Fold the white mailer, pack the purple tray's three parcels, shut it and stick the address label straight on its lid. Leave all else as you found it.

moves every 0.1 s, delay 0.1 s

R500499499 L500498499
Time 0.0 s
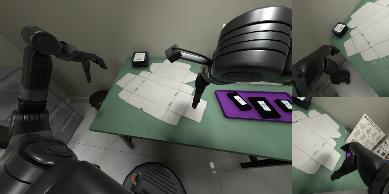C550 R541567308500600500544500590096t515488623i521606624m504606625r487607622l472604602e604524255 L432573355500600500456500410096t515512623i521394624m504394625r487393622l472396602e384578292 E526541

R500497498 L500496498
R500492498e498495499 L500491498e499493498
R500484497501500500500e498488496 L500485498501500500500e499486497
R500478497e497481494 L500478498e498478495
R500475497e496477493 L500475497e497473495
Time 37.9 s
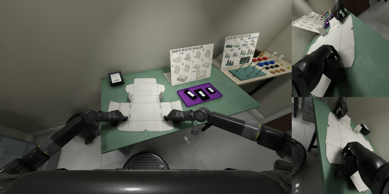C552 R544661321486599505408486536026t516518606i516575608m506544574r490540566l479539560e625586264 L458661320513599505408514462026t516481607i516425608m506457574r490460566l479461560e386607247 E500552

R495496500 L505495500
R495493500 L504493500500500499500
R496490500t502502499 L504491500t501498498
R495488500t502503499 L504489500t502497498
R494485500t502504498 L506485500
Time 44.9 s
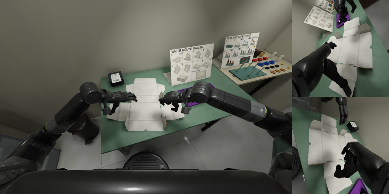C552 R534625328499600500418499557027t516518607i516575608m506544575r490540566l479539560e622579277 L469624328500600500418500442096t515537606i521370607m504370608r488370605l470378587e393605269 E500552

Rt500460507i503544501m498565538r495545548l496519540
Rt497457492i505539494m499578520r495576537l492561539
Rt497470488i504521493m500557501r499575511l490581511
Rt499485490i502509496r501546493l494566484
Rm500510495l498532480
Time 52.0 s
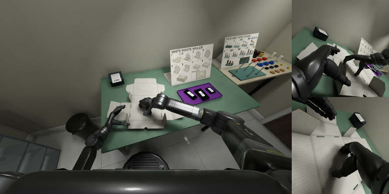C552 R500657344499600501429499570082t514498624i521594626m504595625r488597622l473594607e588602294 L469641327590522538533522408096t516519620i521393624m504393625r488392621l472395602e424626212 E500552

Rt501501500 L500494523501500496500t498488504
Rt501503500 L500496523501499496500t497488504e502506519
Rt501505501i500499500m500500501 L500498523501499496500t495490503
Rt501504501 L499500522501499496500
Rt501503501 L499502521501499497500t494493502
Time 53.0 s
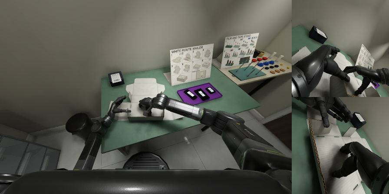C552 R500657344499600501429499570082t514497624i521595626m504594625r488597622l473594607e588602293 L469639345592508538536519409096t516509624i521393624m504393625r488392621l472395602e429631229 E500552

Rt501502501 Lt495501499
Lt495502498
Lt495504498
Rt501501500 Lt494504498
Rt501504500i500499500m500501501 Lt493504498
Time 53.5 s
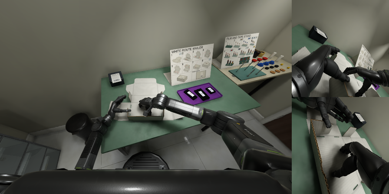C552 R500657344499600501429499570082t514497625i521595626m504594625r488597622l473594607e588602293 L468639346592507538536519409096t516509623i521393624m504393625r488392621l472395602e429631230 E500552

Rt501505501m500500501 Lt492504498
Rt501504501 Lt491504498
Rt501503501 Lt492504498
Rt501502500i500501500m500501501
R504507498497502498500 Lt490502498
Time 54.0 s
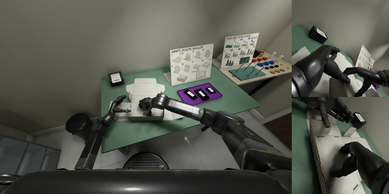C552 R500657344499600501429499570082t514498625i521594626m504594625r488597622l473595607e588602293 L468639346592507538536519409096t516513622i521393624m504393625r488392621l472395602e429631230 E500552

R503494497493505494500
R502481496488508491500 Lt489502498
R501470495486509489500t500498500i500501500
R501468490486509489500 Lt490502498
R503472481486509489500 Lt492502498
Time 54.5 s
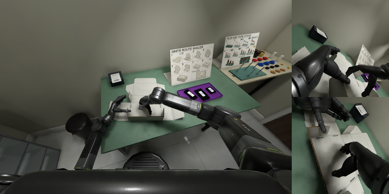C552 R501649341510598485438518576082t515499625i521596626m504596626r488597622l473595607e585598297 L468638346592508538536518409096t515514622i521393624m504393625r488392621l472395602e428631229 E500552

R505479473486510489500e489488513 Lt493502498
R506487469486509489500
R506500474488507491500 Lt493502498
R503515486493504495500 Lt495503499
R501524498 Lt497503499
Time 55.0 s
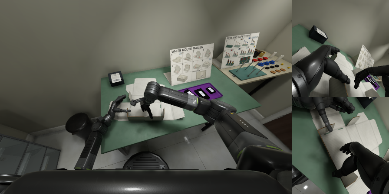C552 R504643328522590462454544577083t515498625i521596626m504596626r488597622l473595607e580594302 L469638346592508538536519409096t516514622i521393624m504393625r488392621l472395602e428631229 E500552

R500523504
R501518505 Lt494501499
R501515503 Lt493500499
R501513501
R502511500t499507501
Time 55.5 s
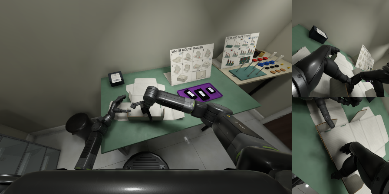C552 R503651329522590462455544577089t516491623i521594626m504595626r488597622l473595607e578597301 L469639346592508538536519409096t518513622i521393624m504393625r488392621l472395602e429631230 E500552

R503510499499500499500t499510502i500503499 Lt494503498
Rt499512502m500502500 Lt494504498
Rt499512502i501504499
Rt499513502m500503500 Lt493504498
Rt499513502i501505499 Lt494504498
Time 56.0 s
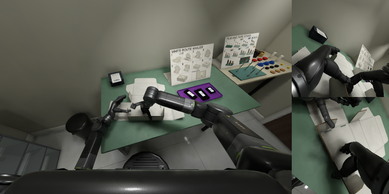C552 R503651330522590463455543578086t516493623i521593626m504594625r488597622l473595607e578598301 L468639346592508538536519409096t517512622i521393624m504393625r488392621l472395602e429631230 E500552

Rt499513502 L501501501t495504498
Rt499513502i501506499m500503500 L500492503500501501500t495503498
Rt499513502 L499483507499504502500t496502499
Rm500504500 L498482516497509504500t499500500
Ri501507499 L497488525495514505500t502499502
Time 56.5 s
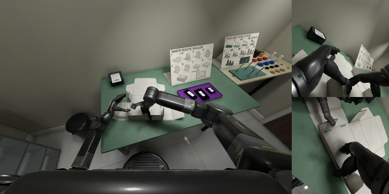C552 R503651330521590463454543578080t515500625i521594625m504595625r488597622l473595607e578598301 L468635347593509536534519408096t512514621i521393624m504393625r488392621l472395602e424630231 E500552

Rm499504500 L496494530494516506500
Rt499505501i501508499 L496496531493516507500
Rt499504501m499505500 L497496530493516508500t501499500
Rt499503500i501509499 L497497530493516508500t501500500e483476553
Rt500503500i501510499 L498501529493516507500e493476553
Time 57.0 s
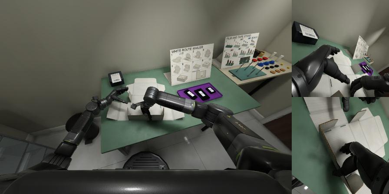C552 R503651329521591463454542578078t514501625i521593625m504595625r488597622l473595607e579598301 L467632360597523506504510401096t514513623i521393624m504393625r488392621l472395602e408622255 E500552

Rt500502500m500505500 L500507527493516507500
Rt500501500i501511498m500505500 L504517521493514506500
Rt500500501i501512497m500505500 L508525514493511505500
Ri501513497 L510530508494507504500
Rt500500501i501514497 L510528505495505504500
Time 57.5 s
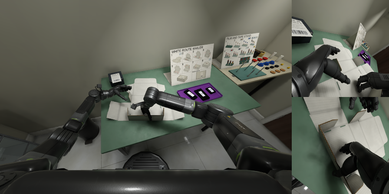C552 R503652329521591463454542578079t515500625i521592626m504595625r488597622l473595607e579598300 L468638369594530481481499402096t515513622i521393624m504393625r488392621l472395602e410613278 E500552

Rt500502500 L506518503497503503500
Rt500502500i501514497m500505501
Ri501515497
Rt499502500m500505501
Ri501516496
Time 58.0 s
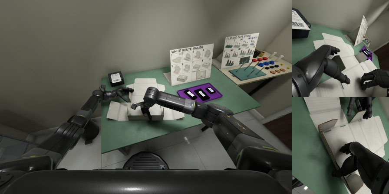C552 R503652329521591463454542578082t516498625i521593626m504596625r488597622l473595607e579598300 L470646370591533475476494403096t515513622i521393624m504393625r488392621l472395602e415611284 E500552

L501502497
Ri501517495 L501503490499500500500
Ri501517495 L501501486500500500500
Rt499502499i501517495 L501496488502500499500
Ri501517496 L501491490503500499500
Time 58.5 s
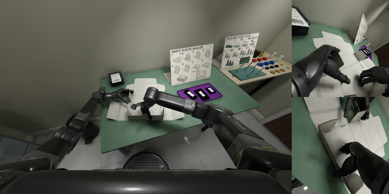C552 R503652329521591464454542578083t516498625i521595625m504596625r488597622l473595607e579598300 L471646366591533476476494403096t515513622i521393624m504393625r488391620l472395602e413613280 E500552

Rt498502500i501516496 L501489489504500499500r500503501
Rt498501500 L502488487505500499500
L502489485505500498500r500506502
Rm500506500 L502489483505500498500r500508503
Rt498501501 L502491481506500498500r501509503
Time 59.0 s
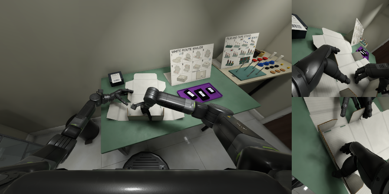C552 R503651329521591464454542578082t516498624i521595625m504596625r488597622l473595607e579598300 L471641360592533479477503403096t515514622i521393624m504393625r487386619l472395602e409616272 E500552

L502493478506501498500r501511504
L502496477505501498500r501512504e491505477
Rt498502500m501506500 L501499476505501498500r500513504e492505477
Rt498503500 L501502476505501498500r500513504
Ri500516496 L501505476505500498500
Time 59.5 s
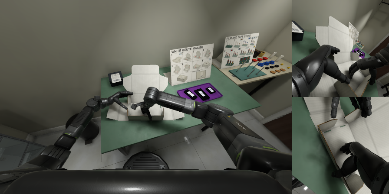C552 R503651329521591464454542578084t515497624i521596625m504596625r488597622l473595607e579598300 L471637350593532482477515404096t515514622i521393624m504393625r489390620l472395602e405618262 E500552

L501508477504500498500r498511504
L501510479504501499500r497510503
L501511482503501499500
Rt498502501 L501512485502501499500r496507502
L501512488502500499500r496505502
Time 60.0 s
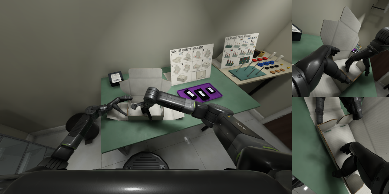C552 R503651330521591464454542578084t515498624i521597626m504597625r488597622l473595607e579598301 L471639340594532485477525406096t515513623i521393624m504393625r490396622l472395602e405622252 E500552

Rm501504501 L502511490501497498500r495503501
L506510493499492497500
L507508496498488496500r494502500
Rm501503500 L507508498497488497500r494503501
Ri500514495 L505507499497491497500r493504501
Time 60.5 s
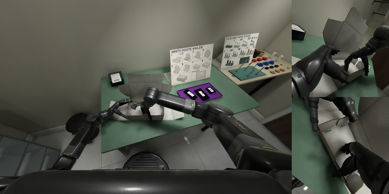C552 R503651330521591464454542578085t514497625i521597626m504597626r488597622l473595607e579598301 L473642337596528497489530405096t515514622i521393624m504393625r490392621l472395602e410625243 E500552

Rt499503500
Lt500498501
Lr492507503
Rt499503500i500513497m501503501 Lr492507503
R503507500 Lt500497501r491508503
R503497500m501502501
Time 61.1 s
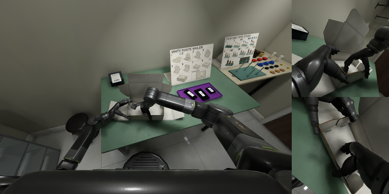C552 R503651330521591464454542578083t514499624i521597624m504597625r488597622l473595607e578598301 L474642337596526503494531405096t515515622i521393624m504393625r489390621l472395602e412626239 E500552

R502485500i500512497 Lt500497501
R501471501t500499500i500506499 Lr491509502
R500462501t501498500i500491503m499498500 Lt500496501
R501463501i500488504m499497500 Lr491508502
R501469500i500489503 Lt500496501
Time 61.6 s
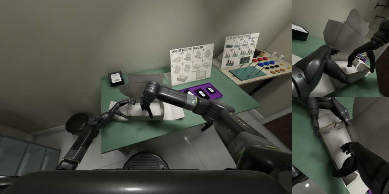C552 R504642329522590462455544577089t514499624i521607623m505598626r488597622l473595607e579594303 L474641336596526503494531405096t515515622i521393624m504393625r489392621l472395602e413626238 E500552

R500481501 Lt500496501
R500492501 Lr491507502
hold
Lt499495502
hold
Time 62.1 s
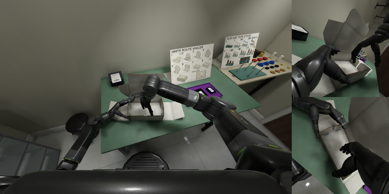C552 R504633329523589461455545577083t515498624i521596626m504596626r488597622l473595607e579591305 L474641336596526503494531405096t515514622i521393624m504393625r488392621l472395602e413626238 E500552

Lr491507503
Lt500494502
R501501502
Lt500494502
Lr491509502
hold
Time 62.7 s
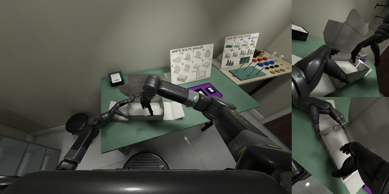C552 R504633329523589461455545577083t515498624i521596626m504596626r488597622l473595607e579591305 L474641336596526503494531405096t515514622i521393624m504393625r488391621l472395602e413626238 E500552

Lr491509502
hold
R504498503502498503500t500493500i500506500m500506500r499506500l499506497e509496499
R511496507505493507500
R517495510508490511500 Lt500495501
R520495510509489513500
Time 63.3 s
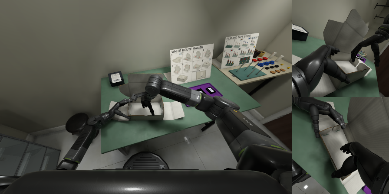C552 R506633330520591465450540577093t515493624i521601625m504600626r487601622l472598606e583590304 L474641336596526503494531405096t515513623i521393624m504393625r488392621l472395602e413626238 E500552

R520494510510489513500
R519494510510488513500
R519495511510488513500 Lr491508502
R519495511509488513500 Lt499497501
R519495511509489513500
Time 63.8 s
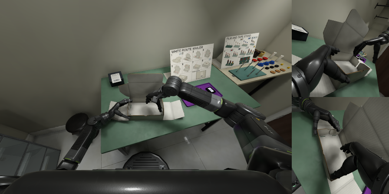C552 R515630336504599484429514569096t514491624i521602625m504602626r487602622l472599605e600590294 L474641336596526503494531405096t515512623i521393624m504393625r487392621l472395602e413626238 E500552

R519495511509489513500
R519496511510489513500 Lr491508502
R519496511510488513500 Lt499497501
R519496511509488513500
R520496512509489513500
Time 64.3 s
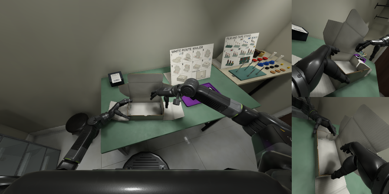C552 R523628341484599500416486553096t514491624i521602625m504602626r487602622l472599605e613589283 L474641336596526503494531405096t515513623i521393624m504393625r487392621l472395602e412626238 E500552

R522497512510490514500
R524498512511490514500 Lt500496501
R528499511511493514500
R534501509511496515500
R540504507510501516500 Lt500497501
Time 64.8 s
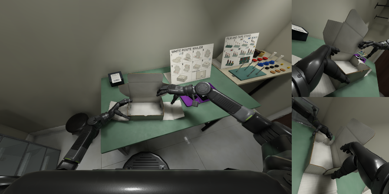C552 R534626347460591512416458533096t514491624i521602625m504602626r487602622l473599605e618591273 L474641336596526503494531405096t515513623i521393624m504393625r487392621l472395602e412626238 E500552

R544508504508506515500l499503498 Lr492507502
R547510502507510515500l499504498e504514465
R548511501506512514500
R542515500506511514500l499503499
R532523500506508513500e481530479
